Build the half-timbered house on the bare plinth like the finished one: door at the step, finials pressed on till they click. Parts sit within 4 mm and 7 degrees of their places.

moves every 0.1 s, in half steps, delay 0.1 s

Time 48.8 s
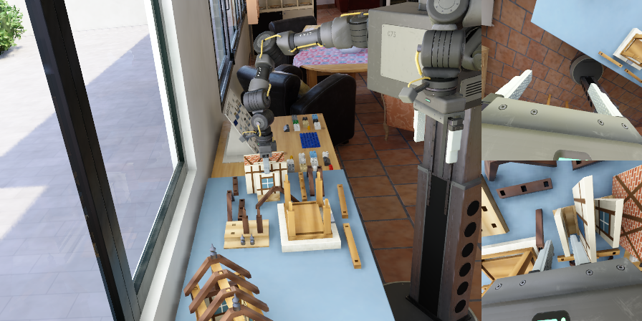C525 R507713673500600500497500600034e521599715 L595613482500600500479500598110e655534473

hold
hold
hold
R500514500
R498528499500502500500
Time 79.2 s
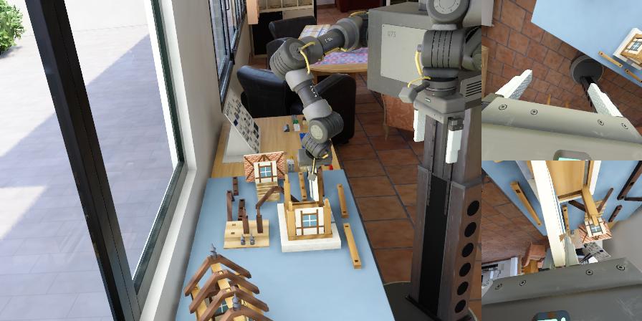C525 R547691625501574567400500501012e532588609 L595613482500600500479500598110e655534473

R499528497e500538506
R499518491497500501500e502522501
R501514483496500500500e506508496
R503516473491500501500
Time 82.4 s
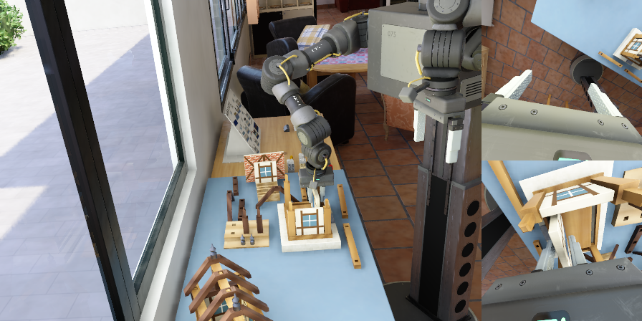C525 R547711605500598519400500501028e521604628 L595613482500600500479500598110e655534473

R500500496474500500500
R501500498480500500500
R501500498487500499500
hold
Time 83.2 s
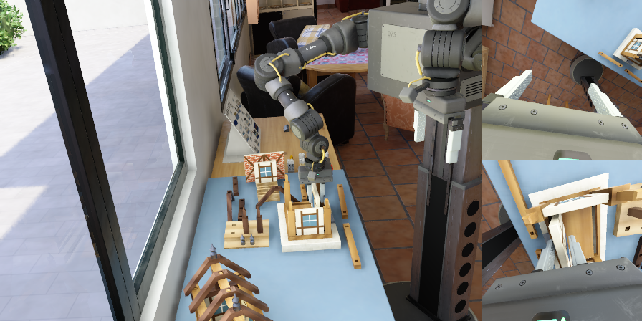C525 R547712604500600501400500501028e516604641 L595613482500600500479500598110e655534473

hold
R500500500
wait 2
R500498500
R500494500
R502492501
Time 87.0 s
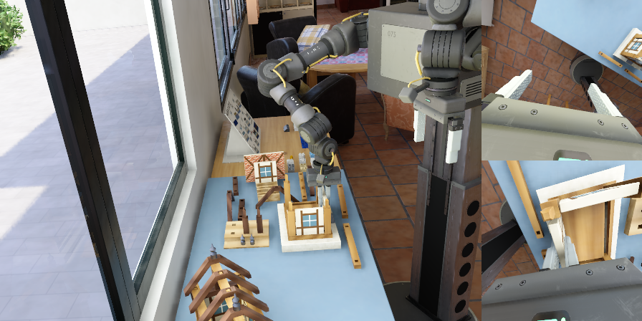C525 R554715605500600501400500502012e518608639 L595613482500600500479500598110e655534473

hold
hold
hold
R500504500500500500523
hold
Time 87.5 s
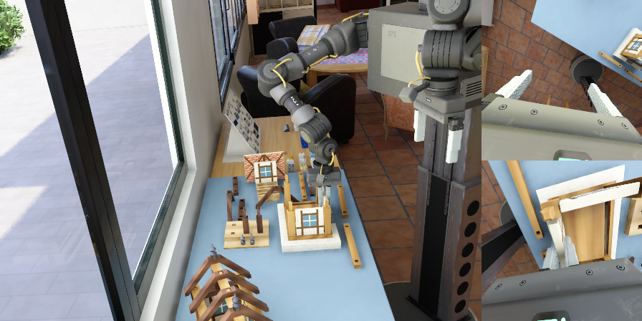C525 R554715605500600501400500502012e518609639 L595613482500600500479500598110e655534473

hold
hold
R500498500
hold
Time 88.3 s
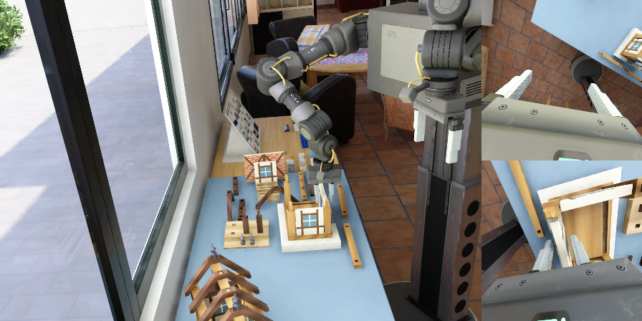C525 R554711605500600500400500502035e517607639 L595613482500600500479500598110e655534473

R488416523500510500500
R476434546503520499500
R464458572503528499500
R452476589500534500500
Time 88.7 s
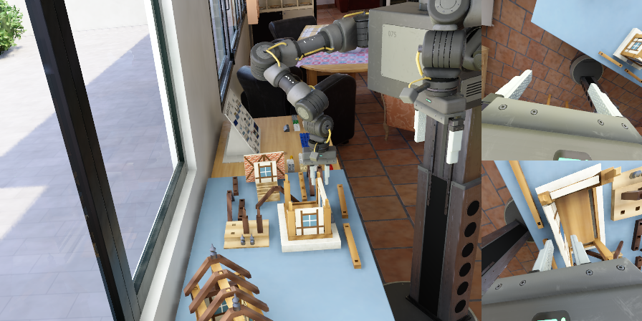C525 R550696611500600501401500511035e513595644 L595613481500600501479499598110e655534473

R449486598500538500500e479476619
R449490598500540500500e488480623
R451490597500540500500
R452492595500538500500e508500642
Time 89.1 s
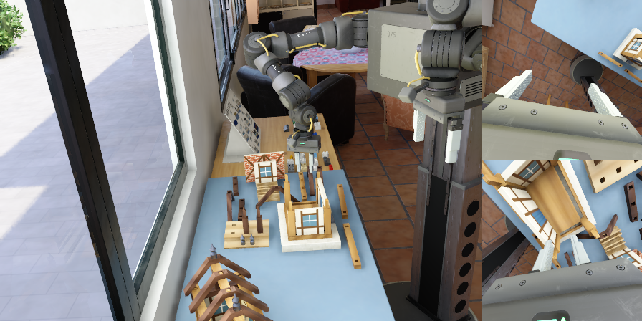C525 R540693631500600501407500537035e509590667 L595613482500600500479500598110e655535473

R449498596500538500500e520504640
R449506598500540500500
R449508598500540500500
R450510599502538501500
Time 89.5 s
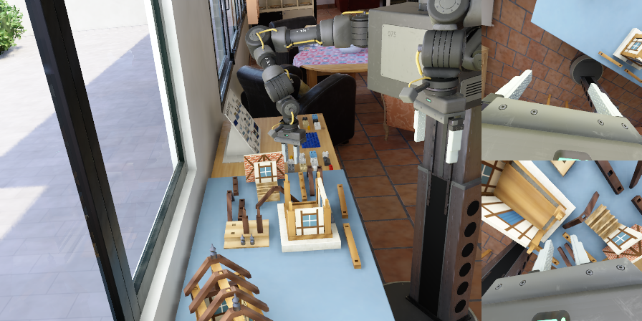C525 R529693650501600500421500562035e512590695 L595613482500600500479500598110e655534473

R449510596502538501500
R450512594499538502500
R449510596499540502500e553508587
R449510598500540500500
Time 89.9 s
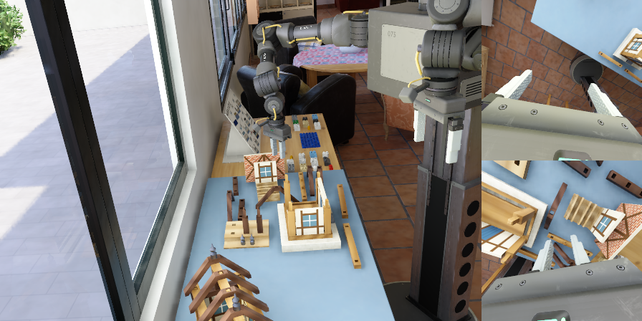C525 R519695670500600500441500581035e520589717 L595613482500600501479499598110e655534473

R449512598500538500500
R449514596500538500500
R449518596502538501500
R449524596502540501500
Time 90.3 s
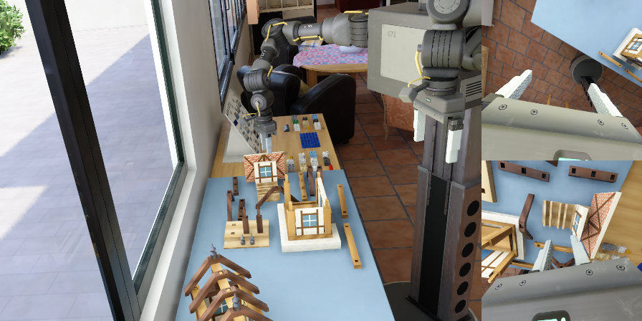C525 R508698690501600500465500594035e530590731 L595613482500600500479500598110e655534473

R452530589501536503500
R458536580499532502500
R467532564499526502500
R476524548502520501500
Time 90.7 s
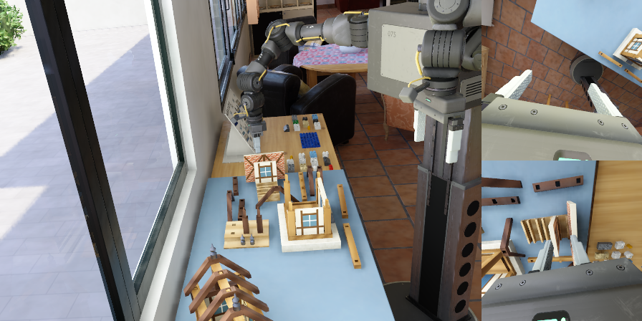C525 R499704707500600500489500599035e534592735 L595613482500600500479500598110e655534473

R484514528502512501500
R493506512
hold
hold
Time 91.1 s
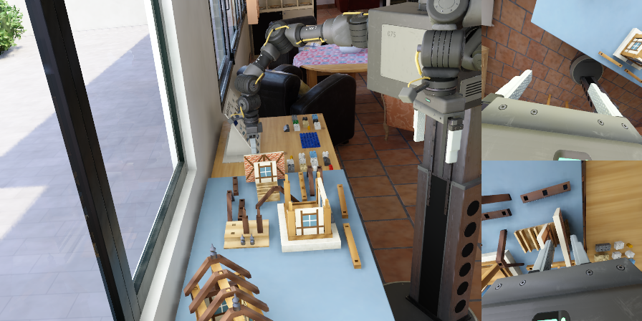C525 R496707712500600500497500600035e534594735 L595613482500600500479500598110e655534473

R500500500
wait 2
R501516498
R501534498e487514484
R501554498e479522472
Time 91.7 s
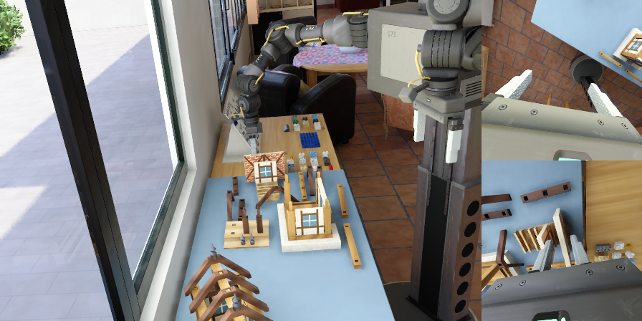C525 R496708712500600500497500600035e534594734 L595613482500600500479500598110e655534473

R498562499e482532471
R500550500
R502528501
R500508500
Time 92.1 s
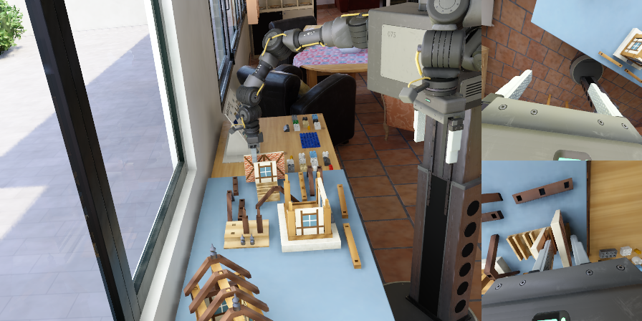C525 R496719712500600501496500600035e530600729 L595613482500600500479500598110e655535473

hold
hold
hold
hold
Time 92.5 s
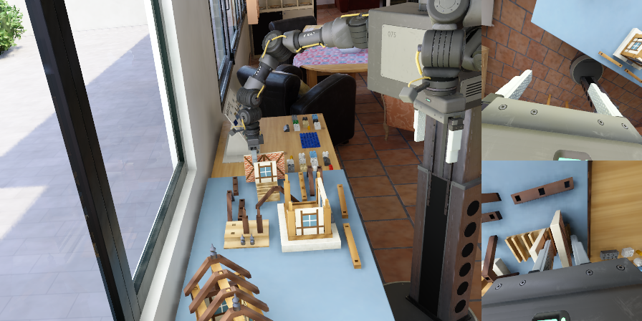C525 R496720712500600500496500600035e530601728 L595613482500600500479500598110e655535473

R499500502500500500466
hold
R502500501
hold
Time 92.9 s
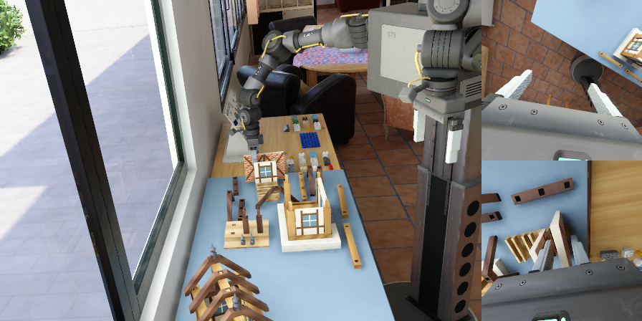C525 R496720712500600500496500600034e530601728 L595613482500600500479500598110e655535473

hold
hold
R500492500
R500478500
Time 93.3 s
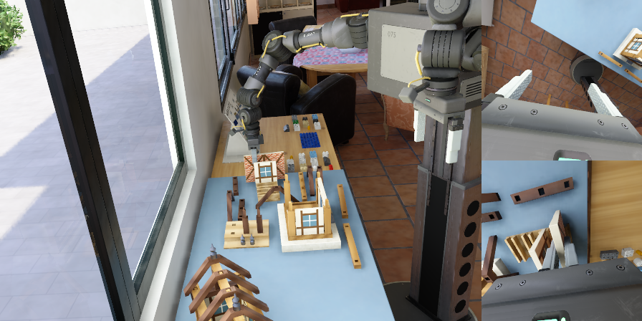C525 R496720712500600500496499600012e530601728 L595613482500600500479500598110e655535473

R500460500
R500446500
R502428496
R502410490498498499500
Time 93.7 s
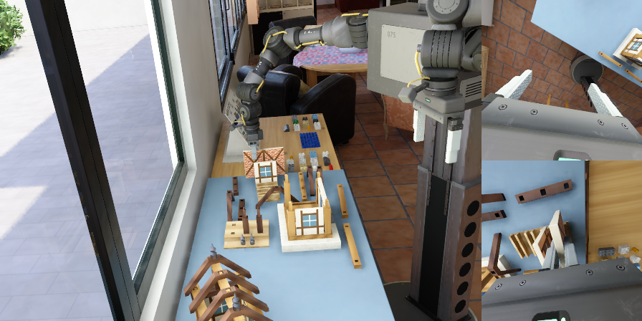C525 R496713712500600500496500600012e532597732 L595613482500600500479500598110e655535473

R505396483498494499500
R506392474500490500500
R509396463501484498500
R513406447501478498500e500464504
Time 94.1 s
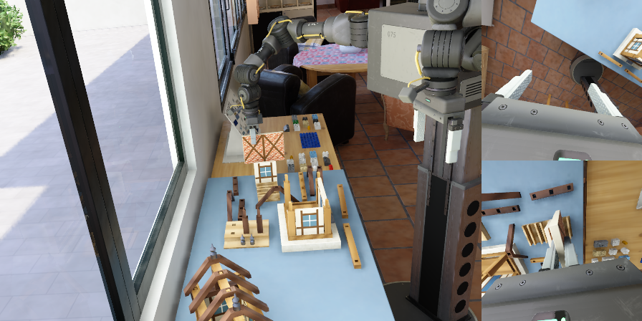C525 R497694709499600500493500600012e537588739 L595613482500600500479500598110e655535473

R518426430501472498500
R520450415500466500500
R523472408500462500500
R525480404501462498500
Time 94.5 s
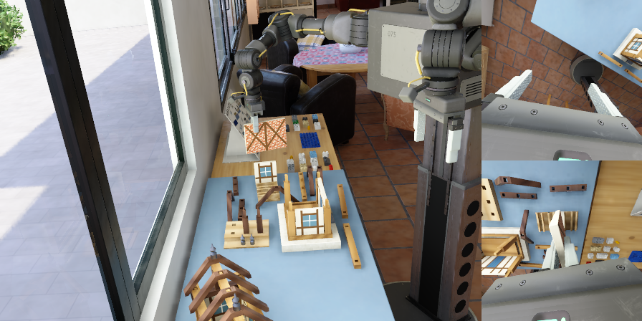C525 R500678696499600500474500597012e536583738 L595613482500600500479500598110e655534473

R522482405501462498500
R524482406498462499500
R525482404498462499500
R526480405498462499500e456484430
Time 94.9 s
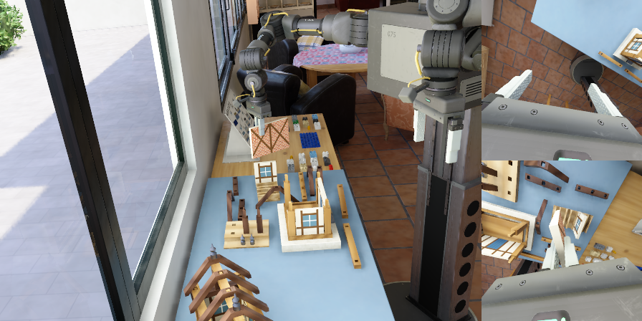C525 R505674677500600500449499586012e527581728 L595613482500600500479500598110e655534473

R526480407501460498500
R524480406500460500500
R523482403500462500500
R524482406500462500500e463482411
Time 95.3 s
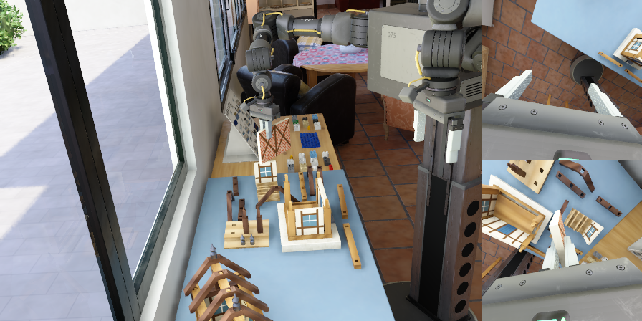C525 R510670657500600500427500569012e518578713 L595613482500600500479500598110e655535473

R524482406501462498500e466466404
R524484406500462500500e472466400
R524488406500462500500e478478402
R526492407500462500500e483488404
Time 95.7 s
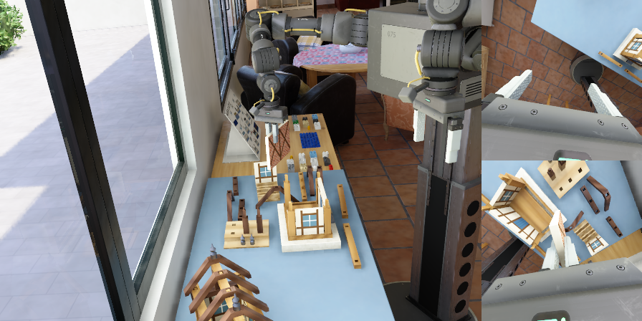C525 R515667638500600500411500547012e511573693 L595613482500600500479500598110e655534473

R524494406500462500500e488494404
R523496408500462500500e493496402
R521504413498464499500e499500409
R521516424498468499500
